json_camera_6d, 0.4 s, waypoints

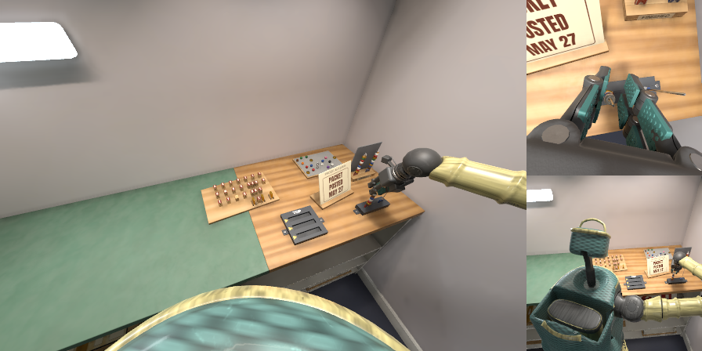R 471 52 730, 2 39 92, 100 4 -4, 23. Base. Camera 669, 0 -73 -68
{"arm": {"position": [0.471, 0.052, 0.730], "rotation": [0.059, -0.919, 0.390, 0.998, 0.045, -0.045], "gripper": 0.023}, "base": [0.000, 0.000, 0.000]}

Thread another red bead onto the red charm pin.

{"arm": {"position": [0.467, 0.006, 0.693], "rotation": [0.062, -0.918, 0.392, 0.998, 0.048, -0.046], "gripper": 0.023}, "base": [0.000, 0.000, -0.001]}
